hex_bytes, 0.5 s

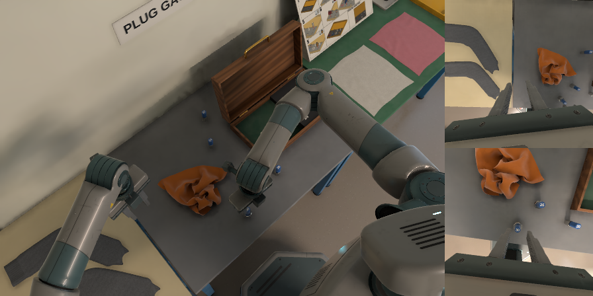R 53 1082 324, 1 100 0, 75 -1 66, 44. L -261 935 275, 1 100 0, 63 -1 78, 40. Base. Camera 1176, -3 90 44, 100 3 0

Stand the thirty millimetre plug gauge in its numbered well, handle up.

8037EF99D811806809A80800800800800800800AFE800800800
